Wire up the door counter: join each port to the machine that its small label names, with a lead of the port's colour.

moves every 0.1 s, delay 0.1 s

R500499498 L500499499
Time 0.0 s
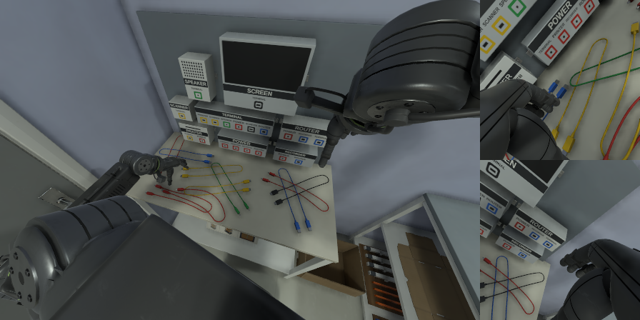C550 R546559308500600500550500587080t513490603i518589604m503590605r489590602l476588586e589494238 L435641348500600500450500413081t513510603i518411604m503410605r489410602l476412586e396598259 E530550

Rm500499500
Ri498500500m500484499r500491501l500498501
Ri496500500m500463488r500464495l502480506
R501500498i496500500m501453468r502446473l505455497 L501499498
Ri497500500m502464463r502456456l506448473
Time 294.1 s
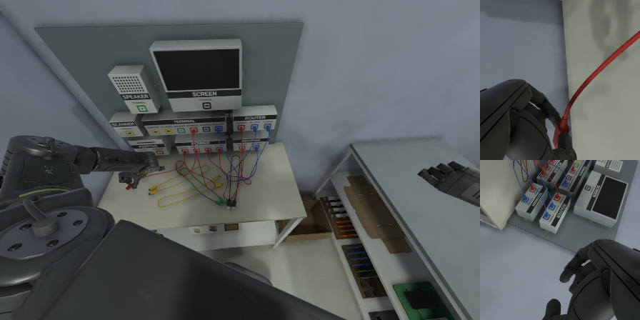C552 R624585305539542582410500543013t515522590i515557591m506536562r492534555l482533550e617581189 L377662336464577447583500444002t516471591i515451592m506462553r491464547l482465543e395569301 E521552

Lt502481487i505519485m500500499r500499499
Lt501485490i504516489m500499498l500499499
Lt500489493i503513492m500499499
hold
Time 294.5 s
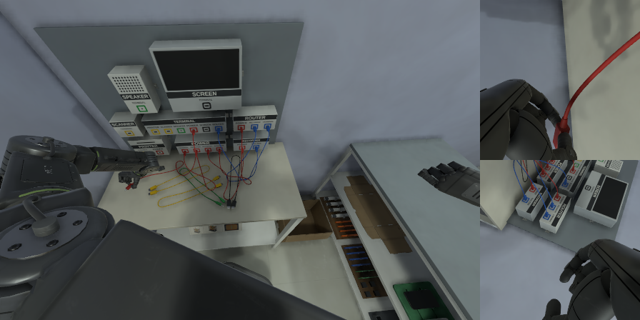C552 R624585305539542582410500543013t515522590i515557591m506536562r492534555l482533550e617581189 L377662336464577447583499444002t516472591i515451592m506462551r491463546l482464542e395568300 E521552

Lm500501501l500501501
hold
hold
L505489511
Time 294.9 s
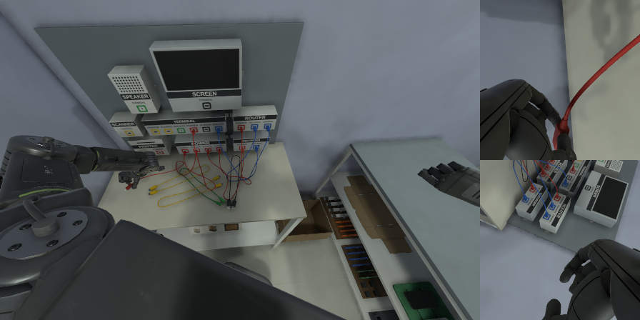C552 R624585305539542582410500543013t515522590i515557591m506536562r492534555l482533550e617581189 L377662336464577447583499444002t515472590i515452592m506462552r491463546l481465542e395568300 E521552

L510478524e507490511
L515466537e516481524
L517460544e521474528
L517456547e526472531
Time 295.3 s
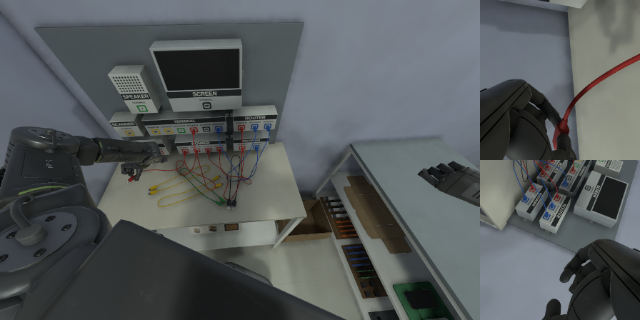C552 R624585305539542582410500543013t515522590i515557591m506536562r492534555l482533550e618581189 L380654345465577447583499444002t515472590i515452592m506462552r491463546l481465543e397566304 E521552

L517455548e528474529
L517455548e531477528
L518455548e534479526
L518455548e538482526
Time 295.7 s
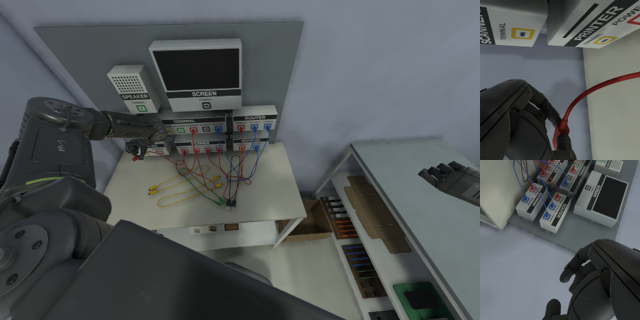C552 R624585305539542582410500543013t515522590i515557591m506536562r492534555l482533550e617581189 L386638362465577447583499444002t515472590i515452592m506462552r491463546l481465543e406556314 E521552

L518455548e541487526
L518456548e544494522
L517458546e548502522
L515465540e547510518
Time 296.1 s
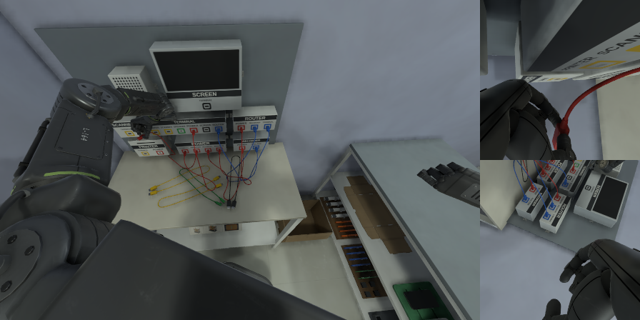C552 R624586305539542582410500543013t515522590i515557591m506536562r492534555l482533550e617581189 L392623379465577446583499444002t515472590i515452592m506462552r491463546l481465543e419551322 E521552

L499499498499499500500t502485492i503515490r500501501
hold
hold
hold
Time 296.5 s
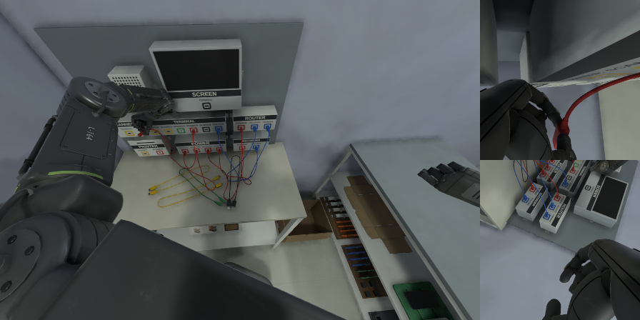C552 R624585305539542582410500543013t515522590i515557591m506536562r492534555l482533550e617581189 L392623380464577446583499444002t515472590i516452592m506462552r492464547l481465543e422551323 E521552

hold
Lt502484491i503516489
Lt502488494i502512492r500499500
Lt502485492i503515490
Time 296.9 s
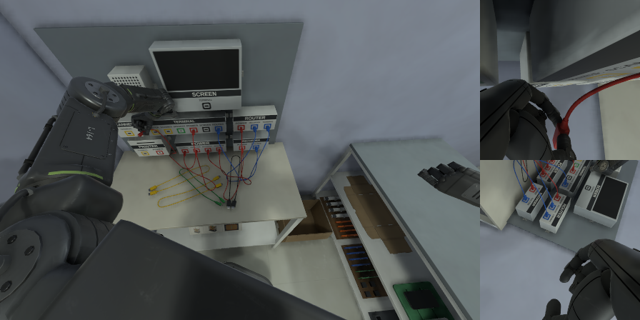C552 R624585305539542582410500543013t515522590i515557591m506536562r492534555l482533550e617581189 L392623380464576446583499444002t515472590i516452592m506462552r492464547l481465543e422551323 E521552

L500504491t502483491i503516489
L500511481t502486492i503513491
L499518472500502500500t502488493i503512492
L497521469500504500500i502512492
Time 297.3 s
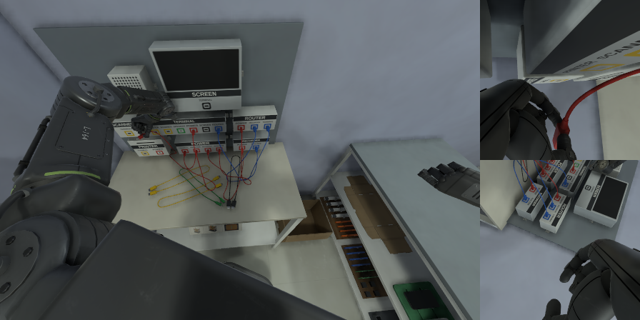C552 R624586305539542582410500543013t515522590i515557591m506536562r492534555l482533550e617581189 L392625376464576446583499444002t515472590i516452592m506462552r492463547l481465543e420550322 E521552

L489527469500511500500
L480534471500519500500t501487493
Re501499502 L473540472500526500500t501488494e459515471
L470542473500530499500t501487493i502513492e457522466
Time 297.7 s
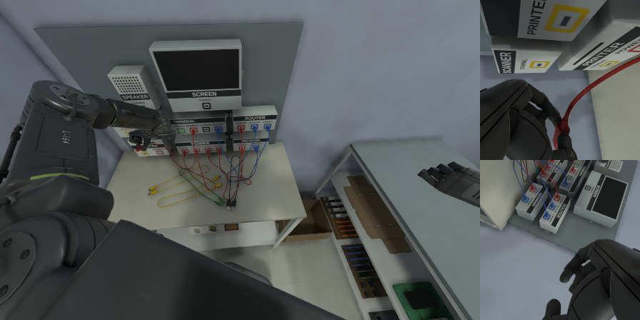C552 R624586305539542582410500543013t515522590i515557591m506536562r492534555l482533550e617581189 L388635367456576453573500432002t515472590i516452592m506462552r492463547l481465543e410550317 E521552

L469542474500531499500t502484491i503515490e459523462
L468541474501530500500t502481489i503518487e465524463
L472536477501526500500t503479487i504520485e474519469
L477529481501522500500t503477484i505521482e481514475
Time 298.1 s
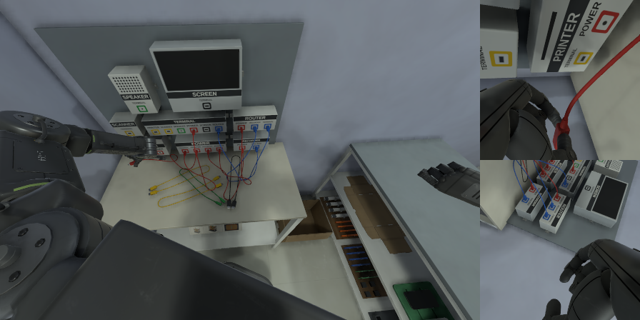C552 R624585305539542582410500543013t515522590i515557591m506536562r492534555l482533550e617581189 L377650359442576471544500410002t515472590i516452592m506462552r492463547l481465543e397558305 E521552

L485517488500514500500t504475482i506523480
L492508494500507500500
Lt503477484i505521482
Lt501481488i504518487m500499499r500500499l500499499
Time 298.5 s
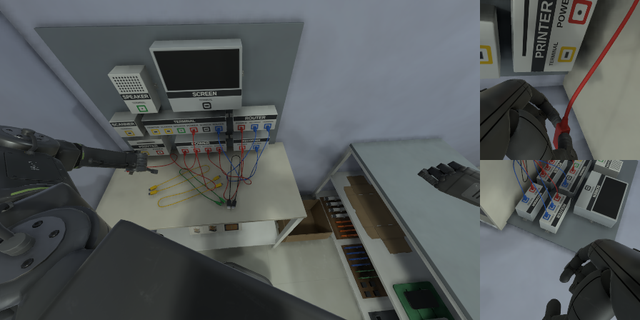C552 R624585305539542582410500543013t515522590i515557591m506536562r492534555l482533550e618581189 L372656355438576481529499404002t516472591i515452592m506462552r492463547l481465543e392561299 E521552

Lt500486492i503514491
L500499498t500488493i502512492
Le497503494
Le495507491
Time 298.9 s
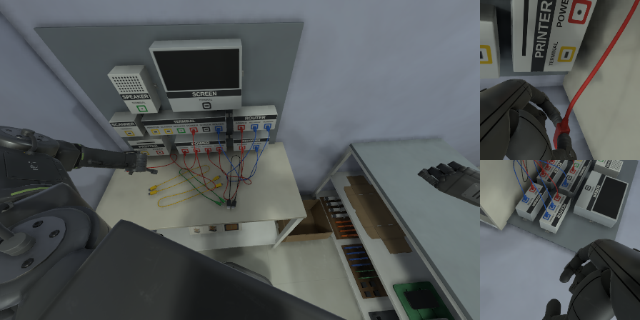C552 R624585305539542582410500543013t515522590i515557591m506536562r492534555l482533550e617581189 L372656355438576481529500404002t515472590i517452592m506461551r492463546l481464542e392561298 E521552

Lm500501501r500500501l501501501e494509489
Le495509490
Le495509489
Le496509491
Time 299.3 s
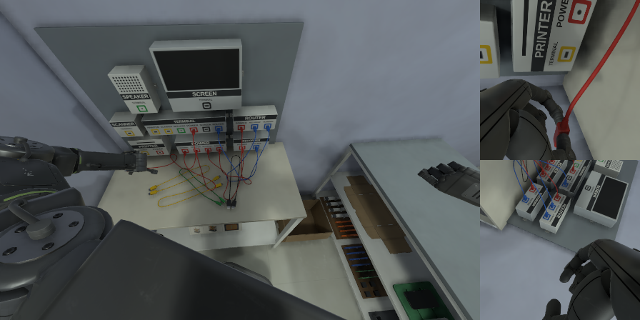C552 R624585305539542582410500543013t515522590i515557591m506536562r492534555l482533550e618581189 L372656355438576481529499404002t514472590i518452592m506462552r492463547l482465543e390564295 E521552

Le496509490
hold
Le497509491
Le497510490
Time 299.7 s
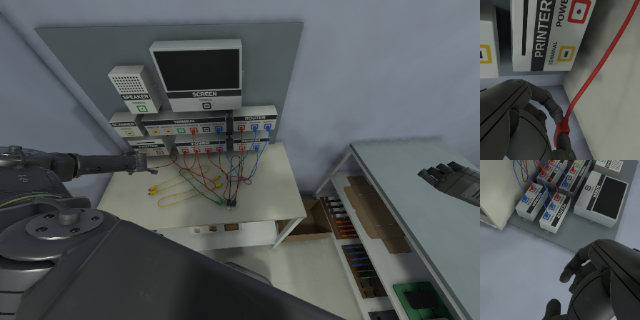C552 R624585305539542582410500543013t515522590i515557591m506536562r492534555l482533550e617581189 L372657355438576481529499404002t514472590i518452592m506462552r492463547l482465543e389567292 E521552

Le497512489
Lt503488494i500512492e497510489
Le498513490
L500499500e498514488
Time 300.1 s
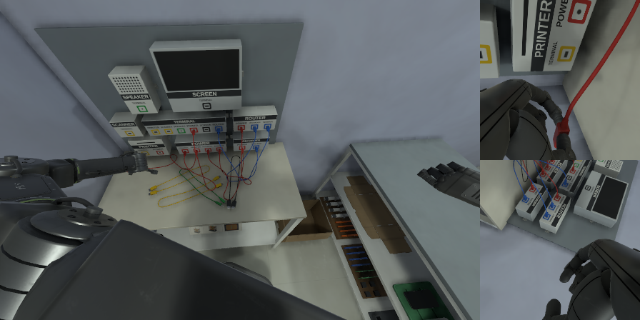C552 R624586305539542582410500543013t515522590i515557591m506536562r492534555l482533550e617581189 L372657355438576481529499404002t515472590i516452592m506462552r492463547l482465543e388570289 E521552

Le498516485
Le499518484
L500499499e500521481
Le503527480
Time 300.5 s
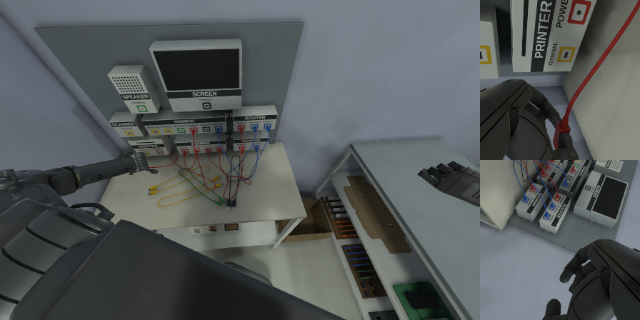C552 R624585305539542582410500543013t515522590i515557591m506536562r492534555l482533550e618581189 L372657355438576481529499404002t516472590i515452592m506462552r492463547l482465543e387576284 E521552

Lt501486492e506532477
L499499499501500500500e509536476
Lt501483490i503515489e509529481
Lt501480488i504518487
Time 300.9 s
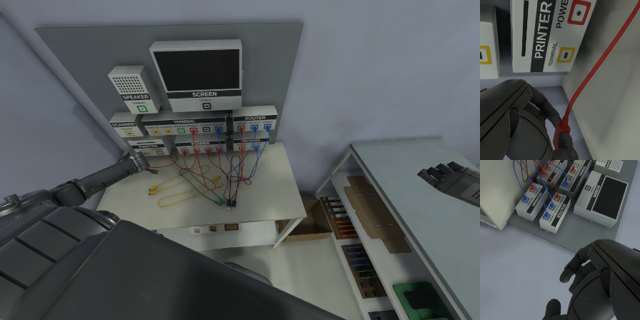C552 R624586305539542582410500543013t515522590i515557591m506536562r492534555l482533550e617581189 L372657355439577481529499404002t516472590i515452592m506462552r492463547l482465543e389586277 E521552

L499499499t502479487i505519486
R500500499 Lt501483490i503515489r500500499l500499499
Lt500488493i502512493m500499500
hold
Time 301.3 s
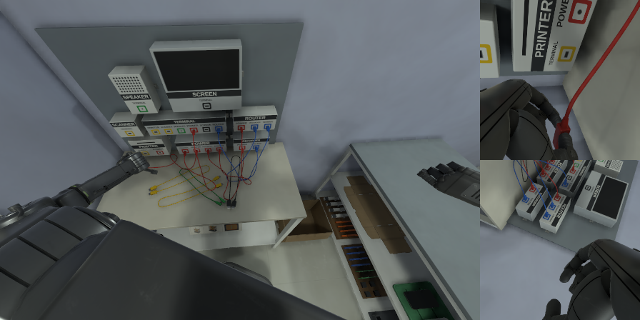C552 R624586305539542582410500543013t515522590i515557591m506536562r492534555l482533550e617581189 L372657355438577481529500404002t516472591i515452592m506462552r492463547l482465542e390590274 E521552

hold
Lt501488493i501512492l500501501
hold
hold
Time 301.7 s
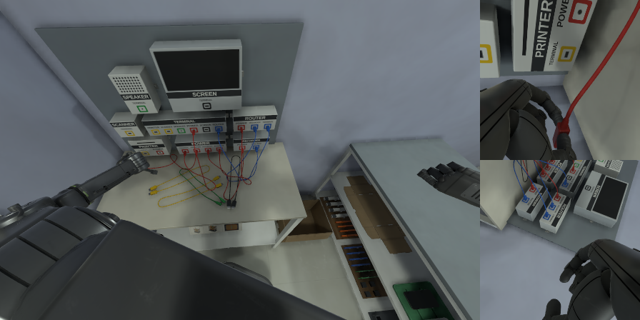C552 R624586305539542582410500543013t515522590i515557591m506536562r492534555l482533550e617581189 L372657355438576481529500404002t515472590i517452592m506462552r492463546l481465542e390590274 E521552

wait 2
L500499499
hold
L501497499500503500500
L504492500500510500500
L507486501500518500500
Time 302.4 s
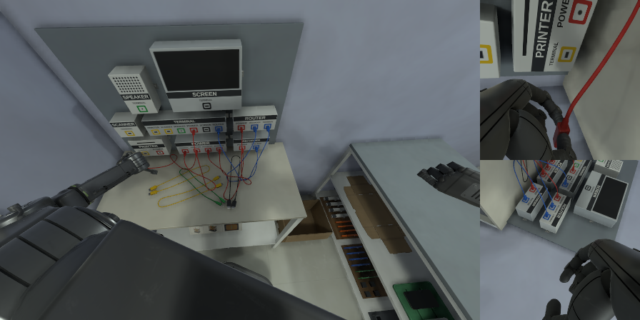C552 R624586305539542582410500543013t515522590i515557591m506536562r492534555l482533550e617581189 L372657355438576482528500404002t515472590i517452592m506462552r492463546l481465543e390590274 E521552

L509481501500524500500
L511479501500528500500t503487493i501513491m500501500r500500501
L512478501500530500500
L513478502500530500500t503485492i502514490
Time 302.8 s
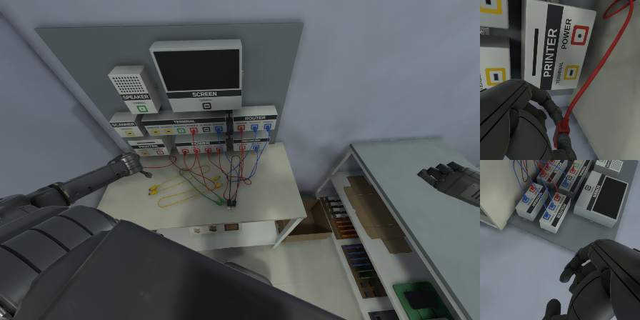C552 R624586305539542582410500543013t515522590i515557591m506536562r492534555l482533550e617581189 L374651356435576498503500400002t515472590i517452592m506462552r492463546l481465543e384579271 E521552

L514478503500530499500t502482490i504516489e490478484
L512478502499530499500t502480487i505518486e493489479
L510477501500530500500t502478485i505520484e494491477
L509477501500530500500t503476483i506522482e495489483
